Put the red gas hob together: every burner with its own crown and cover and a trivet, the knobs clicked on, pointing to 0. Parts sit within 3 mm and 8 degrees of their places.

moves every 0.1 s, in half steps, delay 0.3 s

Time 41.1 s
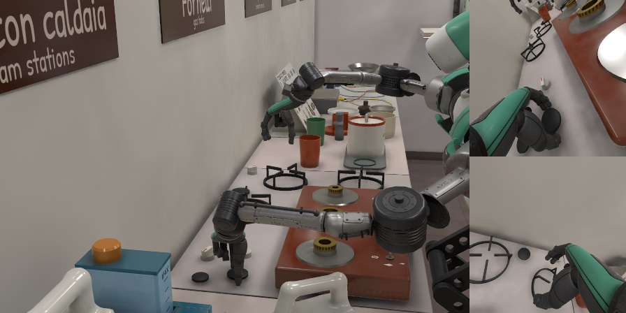C517 R529615665500600500422500563071t515503624i524590625m506590625r490541566l479539559e621580693 L495660539500600500503500400053t515490624i524422625m507422625r490460566l479461559e569607487

Lt500495500i500505500m500505500
Lt500494500i500505500m500505500
Lt500499500i500505500m499500500
Lt500494500i500502500m500501500
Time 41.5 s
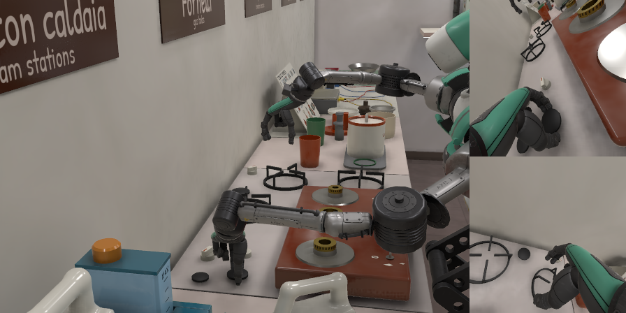C517 R529615665500600500422500563071t515503624i524590625m506590625r490541566l479539559e621580693 L495660539500600500503500400046t515488624i524427625m507426625r490460566l479461559e569607487

Lt500487499i499504499m500504499r500500498l500499498
Lt501480497i499507498m500508497r500500497l500500497
Li499508498l501500497
L500502500t501480497i499509498m499509497r500500497l501500497
L502486500i499510498r500500497
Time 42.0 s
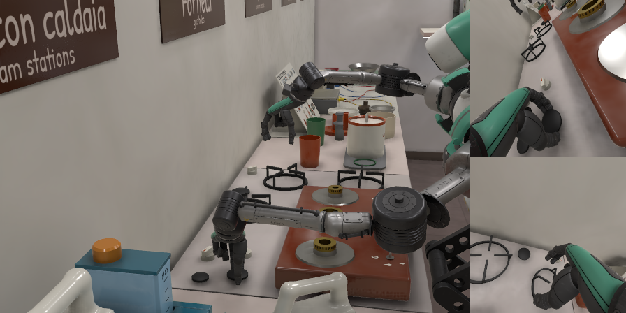C517 R529615665500600500422500563071t515503624i524590625m506590625r490541566l479539559e621580693 L495660539500600500503500400043t515487624i524429625m506428625r490460565l479461558e569607487

L508466499m500509498l500500498
L530442500r500500497l500500498
L554426500
L574428498r500499497l500499498
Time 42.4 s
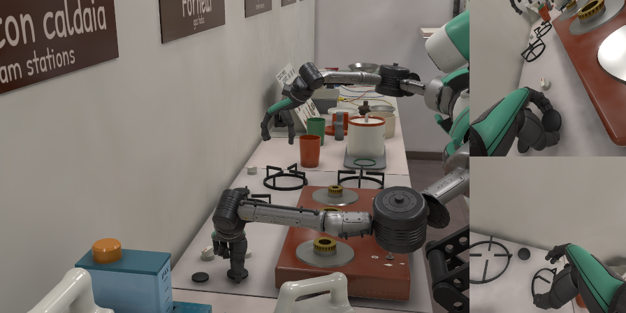C517 R529615665500600500422500563071t515503624i524590625m506590625r490541566l479539559e621580693 L496657539501600500503500400042t515486624i524429625m506429625r490460561l479461555e570606485

L588438495
L594446490500500500500e557466431
L595452488t502480497r499499498l500499499
L599456486
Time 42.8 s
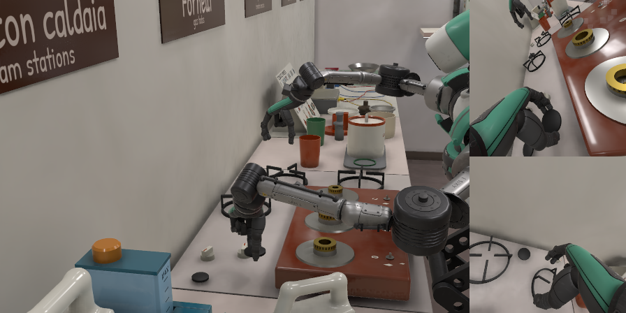C517 R529615665500600500422500563071t515503624i524590625m506590625r490541566l479539559e621580693 L513641538500600500503500400042t515486624i524429625m506429625r490459558l479460552e578602472

L601462486
L595472486r500498499l500499499
L585488487
L555510491
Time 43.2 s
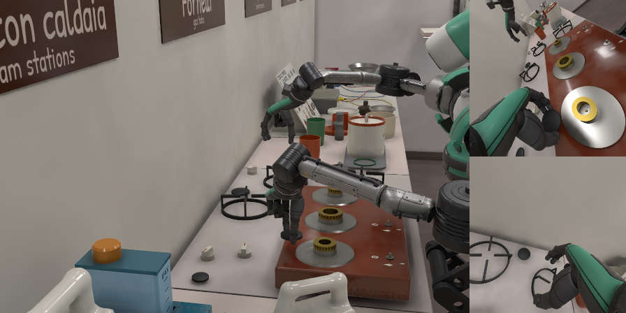C517 R529615665500600500422500563071t515503624i524590625m506590625r490541566l479539559e621579693 L531633536499600500503500400042t515486624i524429625m506429625r490459557l478459552e592593459

L524524496
L506520498
L500508500
hold
